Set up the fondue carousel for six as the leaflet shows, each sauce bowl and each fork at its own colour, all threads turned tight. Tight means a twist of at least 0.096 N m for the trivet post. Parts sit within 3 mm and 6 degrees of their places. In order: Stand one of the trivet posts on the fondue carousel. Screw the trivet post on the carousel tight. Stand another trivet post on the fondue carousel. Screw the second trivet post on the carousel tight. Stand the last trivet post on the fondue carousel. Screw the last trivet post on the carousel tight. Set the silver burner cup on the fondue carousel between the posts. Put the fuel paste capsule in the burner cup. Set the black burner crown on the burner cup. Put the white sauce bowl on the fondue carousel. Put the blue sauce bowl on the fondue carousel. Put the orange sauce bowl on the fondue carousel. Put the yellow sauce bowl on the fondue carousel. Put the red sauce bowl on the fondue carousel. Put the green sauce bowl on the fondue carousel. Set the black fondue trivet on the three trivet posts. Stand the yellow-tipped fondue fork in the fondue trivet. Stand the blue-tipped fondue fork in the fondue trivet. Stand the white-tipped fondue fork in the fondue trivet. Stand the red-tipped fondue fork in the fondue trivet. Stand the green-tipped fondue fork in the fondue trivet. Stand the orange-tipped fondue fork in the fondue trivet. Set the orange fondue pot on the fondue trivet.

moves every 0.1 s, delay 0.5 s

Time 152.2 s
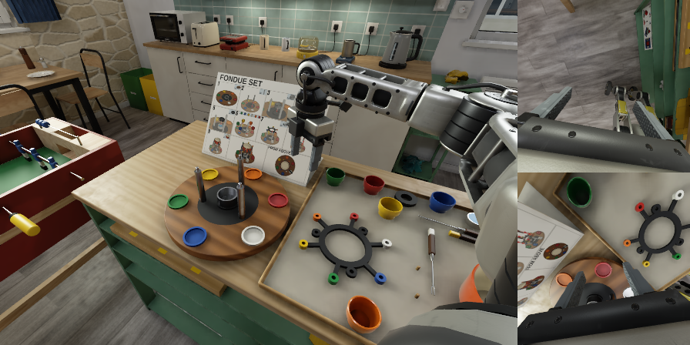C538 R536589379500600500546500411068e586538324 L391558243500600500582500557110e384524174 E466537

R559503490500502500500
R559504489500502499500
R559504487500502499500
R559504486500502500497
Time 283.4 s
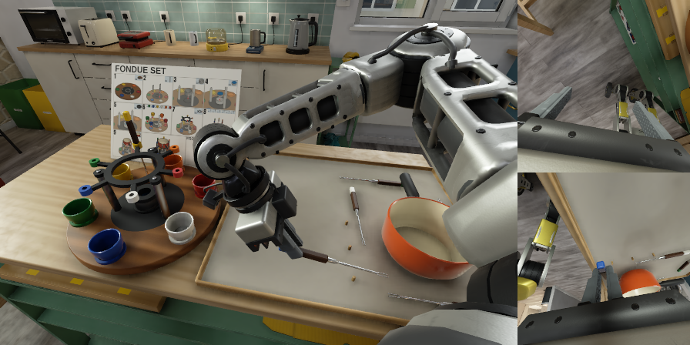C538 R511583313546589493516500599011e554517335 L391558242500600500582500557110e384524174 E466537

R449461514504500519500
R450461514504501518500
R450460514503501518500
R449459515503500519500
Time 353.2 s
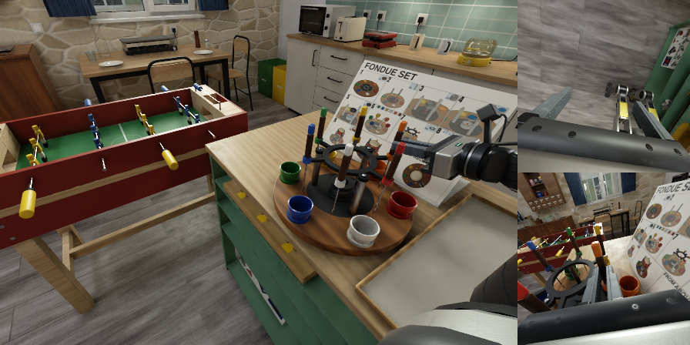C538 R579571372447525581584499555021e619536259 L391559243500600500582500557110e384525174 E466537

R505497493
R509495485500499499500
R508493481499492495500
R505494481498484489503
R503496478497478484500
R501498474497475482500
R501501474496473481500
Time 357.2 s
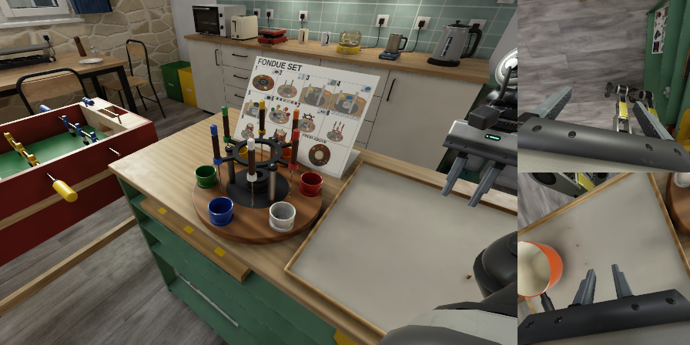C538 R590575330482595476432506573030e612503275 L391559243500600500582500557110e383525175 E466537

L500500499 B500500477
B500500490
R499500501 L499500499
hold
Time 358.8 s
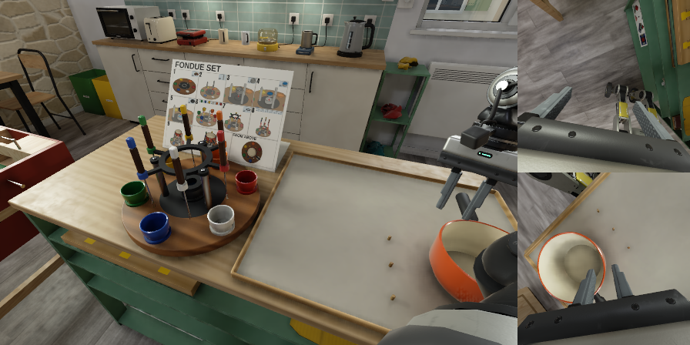C538 R591585329482595475433507574030e612505277 L391559243500600500582500557110e383525174 E466537

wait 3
R499507498
R497515496
R495522494
R495526493
R496524494
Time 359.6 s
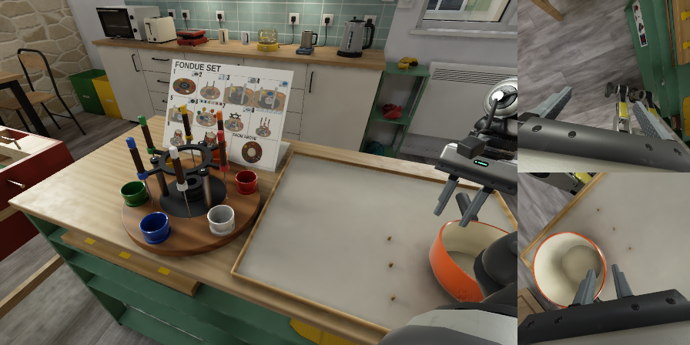C538 R590586328482595476433507574030e612505277 L391559243500600500582500557110e384525174 E466537

R496519495
R496514496
R498510497
R500505499
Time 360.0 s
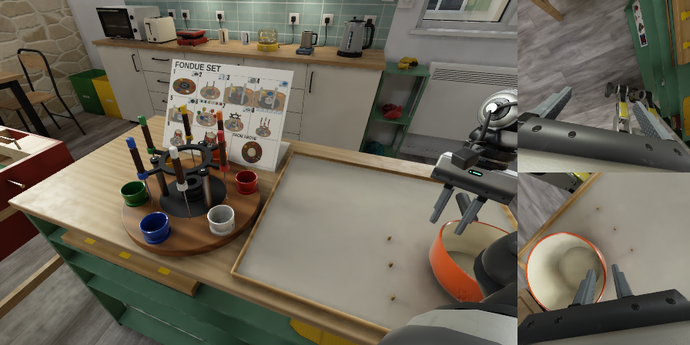C538 R589594326482595475433507574030e613507279 L391559243500600500583500557110e384525174 E466537

hold
R500500500
R500500500500501500470
hold
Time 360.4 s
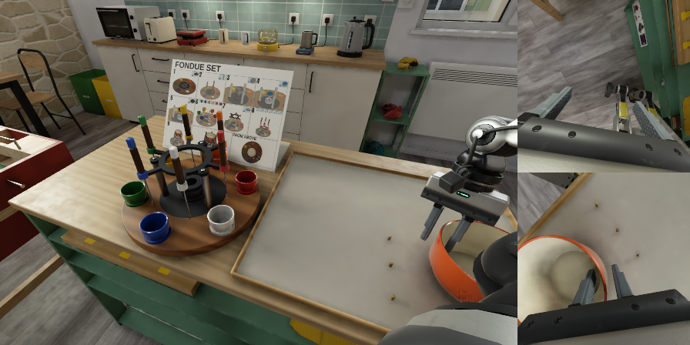C538 R587601324482595475433507574030e613508281 L391559243500600500583500557110e384525174 E466537

hold
hold
hold
hold
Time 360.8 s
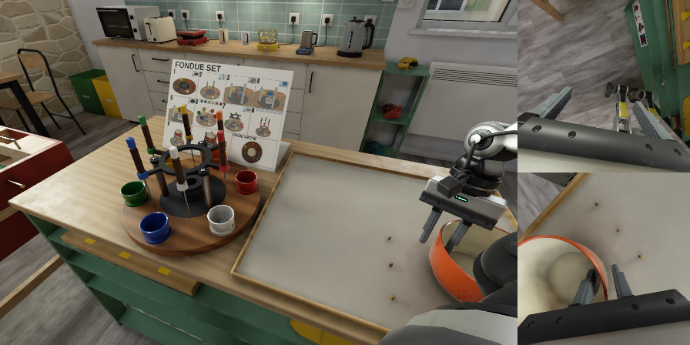C538 R587602324482595476433507574015e613508281 L391559243500600500582500557110e384525174 E466537

R499489500
R496478501
R487468509500505499500
R475465518499509498500
R471467523498512498500
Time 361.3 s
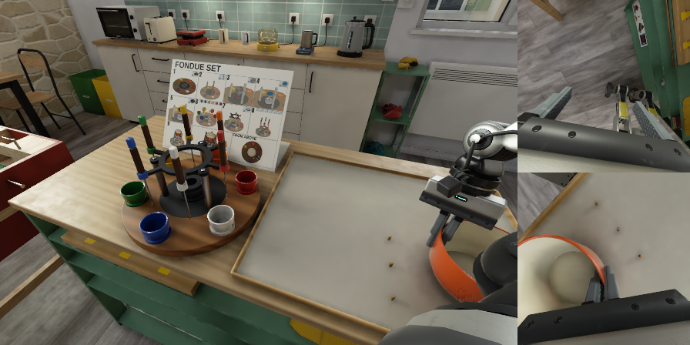C538 R588602324483595475433507574004e613508281 L391559243500600500583500557110e383525174 E466537

R473472522498513499500
R477478521499515499500
R478481521499517498500
R474479525499519498500
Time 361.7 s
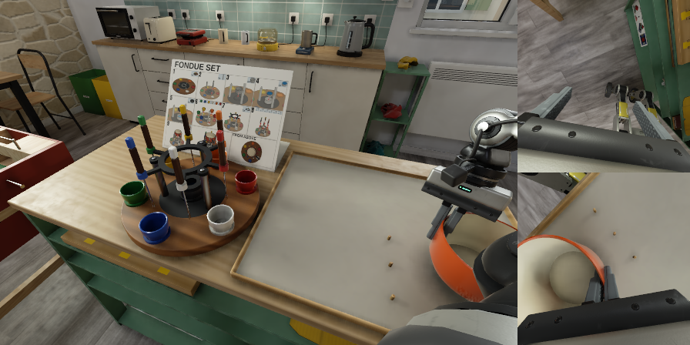C538 R581592328479595478439505579004e612506279 L391558243500600500582500557110e383525174 E466537

R470475529499519499500
R467474530498519499500e496517525
R466473529498519499500
R466473528498519500500
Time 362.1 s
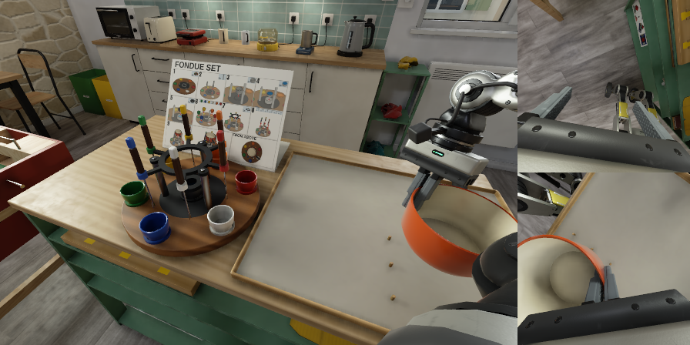C538 R572584337475595482455505589004e611507284 L391558243500600500583500557110e383525174 E466537

R466473526499519500500
R468474523499518500500
R472475520498517500500e480563539
R473475519498517501500e467565541
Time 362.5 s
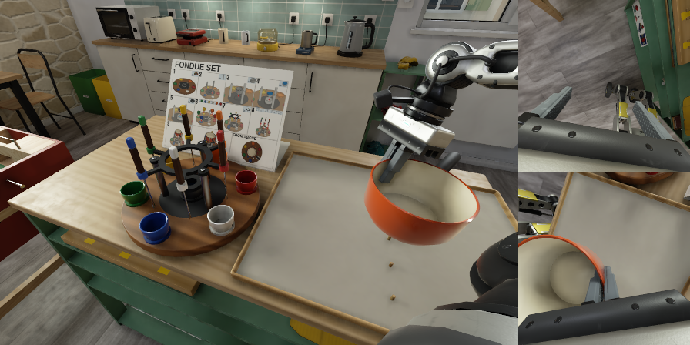C538 R558574349471595490483505598004e609513294 L391558243500600500583500556110e383525174 E466537

R469473519499518501500e460542539
R467472517498519501500e460518534
R467470516498519501500e463501529
R466469515498519501500e467490524
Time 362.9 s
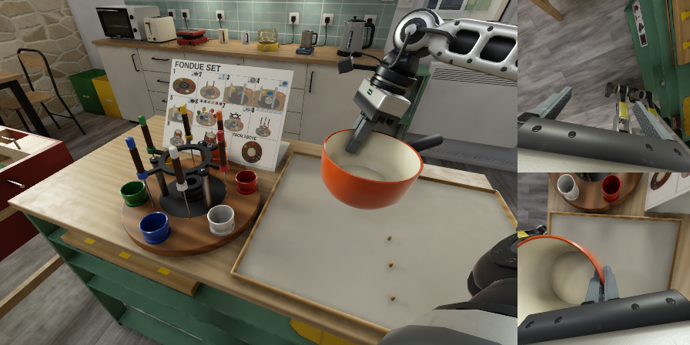C538 R545565360470596498510505599004e603532308 L391559243500600500582500557110e384525174 E466537

R464468514499519501500e467482522
R461464513498518502500e464476521
R458462512498518502500e462470518 Le500501500
R457461509498518502500e461463514
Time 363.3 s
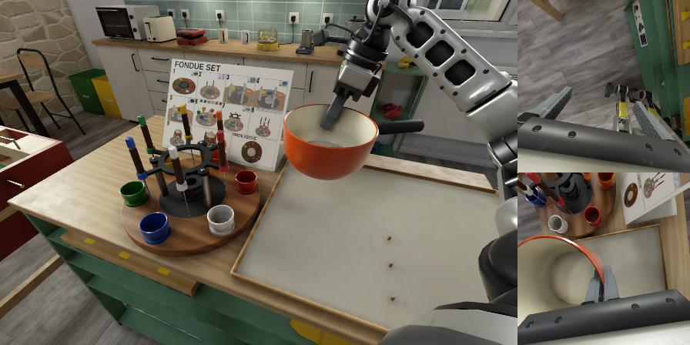C538 R532555369471595507538505593004e587542323 L391559243500600500582500557110e384525174 E466537

R457460506499518502500e462461509
R458459503499518503500e463460504
R459460501499519503500e462458499
R459460498499519503500e462456493
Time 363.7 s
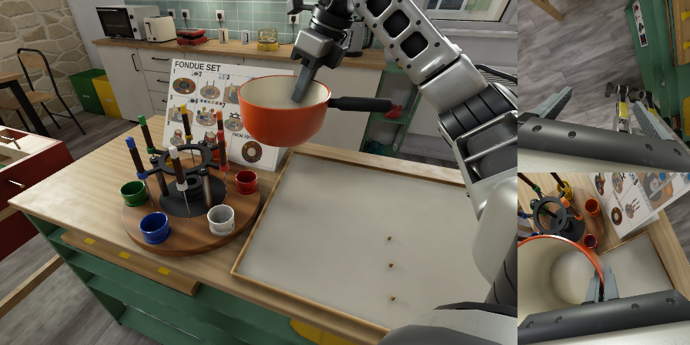C538 R513541376475595516565505576004e572532332 L391558243500600500583500557110e383525174 E466537

R459460495499518503500e458457489
R462465493499518503500e459465486
R465475492499518503500
R474499493499513503500
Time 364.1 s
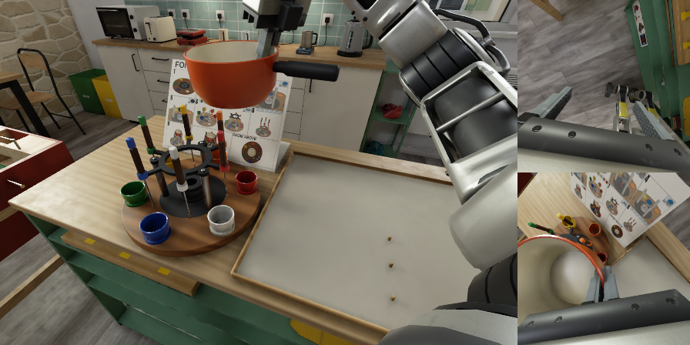C538 R498528379480595522582504557004e555515334 L391559243500600500583500557110e383525174 E466537

R485528495
R496549498
R500554499
R500552498
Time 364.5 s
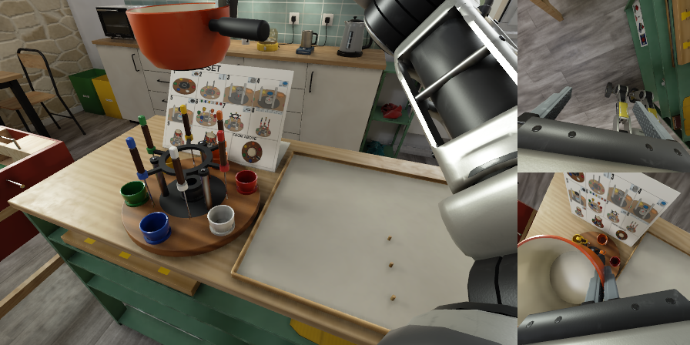C538 R480514377488595528596504527004e537500329 L391559243500600500582500557110e384525174 E466537

R499551498
R500550498
R500548498
R500538498
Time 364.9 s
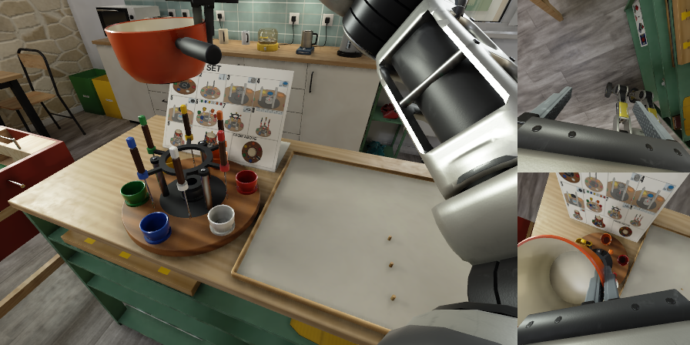C538 R475529376490595529597504523004e541510333 L391559243500600500583500556110e383525174 E466537

R500525498
R500512498
hold
hold
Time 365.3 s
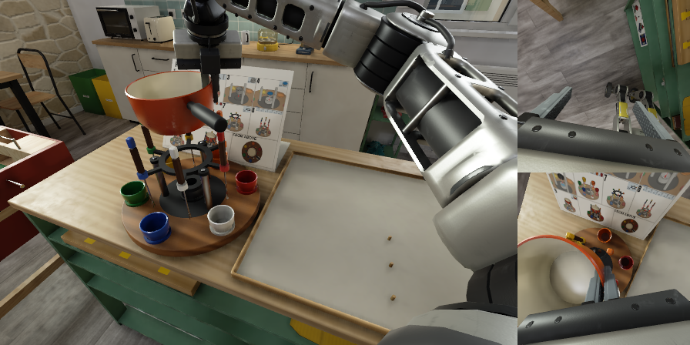C538 R475553376489595529597504523004e547521336 L391559243500600500583500557110e384525174 E466537

hold
R499495499499500504500
R499496499498500504500
hold
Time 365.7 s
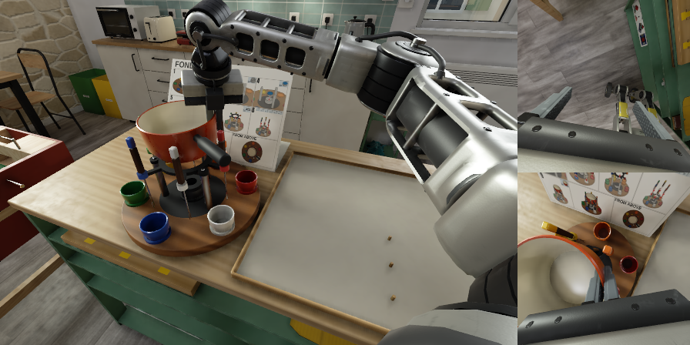C538 R475564376489595529597504523004e548525336 L391559243500600500582500557110e384525174 E466537

R500496498499500503500
hold
hold
R499495499498500503500
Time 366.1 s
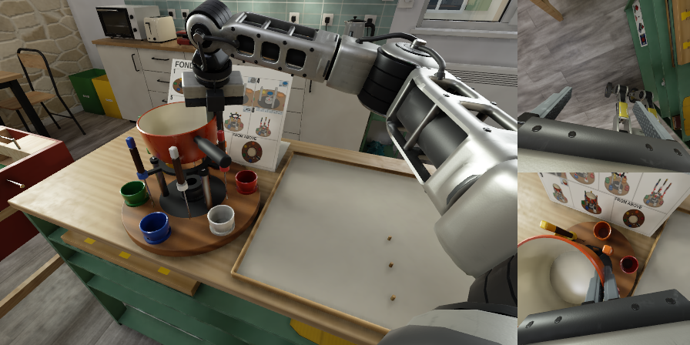C538 R475564376488595528597505523004e549525336 L391559243500600500582500557110e384525174 E466537

hold
R499496498
R499498497498501504500
R499499496497502504500
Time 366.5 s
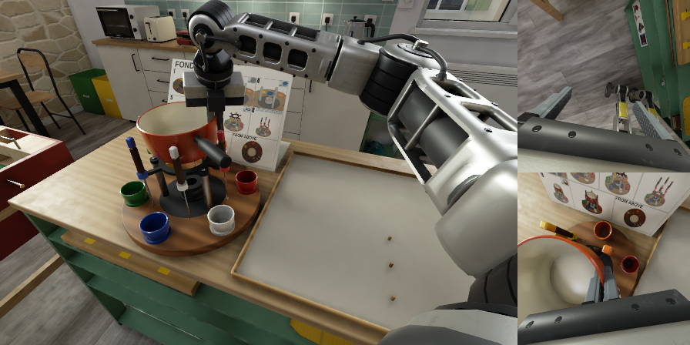C538 R475564376488595528597506523004e549526336 L391559243500600500582500557110e384525174 E466537

R500500497
R500501497498500503500
R500502498
R500502499
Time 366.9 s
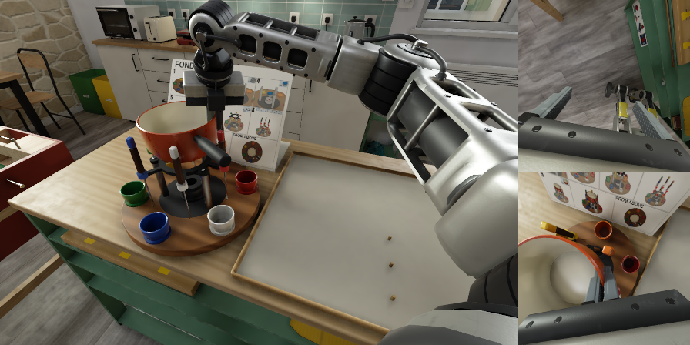C538 R475564376487595527597507523004e549526336 L391559243500600500583500557110e384525174 E466537

R500502499
R500501498
R499501498
R499501499
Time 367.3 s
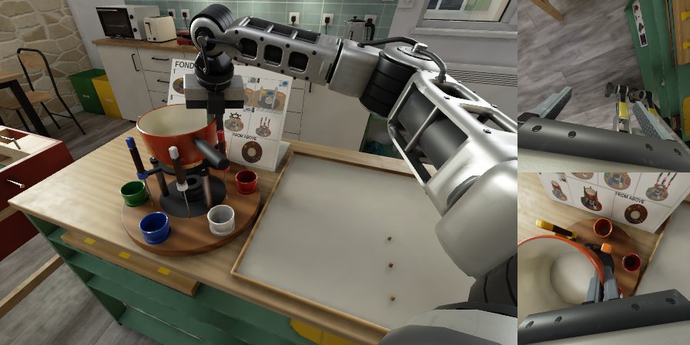C538 R475567375486596525597509522004e550527336 L391559243500600500583500557110e384525174 E466537

R499502499
R500501498
R500499498
hold
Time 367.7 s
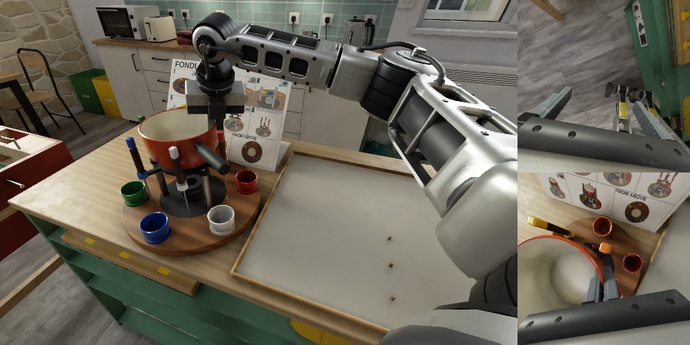C538 R475569375486596525597508522004e550528337 L391559243500600500583500557110e384525174 E466537

hold
hold
hold
R500496499
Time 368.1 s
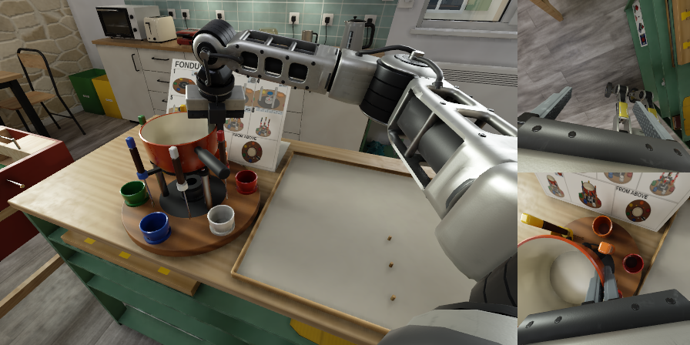C538 R475571376486595526597509522004e550529337 L391559243500600500582500557110e384525174 E466537

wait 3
R501496499
hold
R500496499
hold
hold
R499499499500500500513
hold
